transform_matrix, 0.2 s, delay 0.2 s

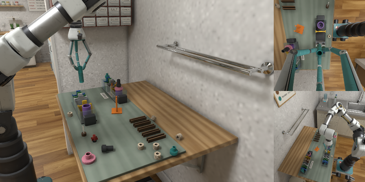R 381 97 1039, 0 -1 -100, -86 50 0, 18, tips 0 -15 198, 14 8 199, -13 8 199. Base. Camera 185 -972 1332, 41 83 -38, 90 -44 0
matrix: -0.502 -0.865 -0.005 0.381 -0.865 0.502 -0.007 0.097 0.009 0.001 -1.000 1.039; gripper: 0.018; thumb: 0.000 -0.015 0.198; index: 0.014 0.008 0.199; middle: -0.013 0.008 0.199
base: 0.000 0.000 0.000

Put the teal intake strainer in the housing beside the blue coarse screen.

matrix: -0.502 -0.865 -0.003 0.373 -0.865 0.502 0.001 0.193 0.001 0.003 -1.000 1.023; gripper: 0.003; thumb: 0.000 -0.001 0.194; index: -0.007 -0.004 0.190; middle: 0.006 -0.004 0.191
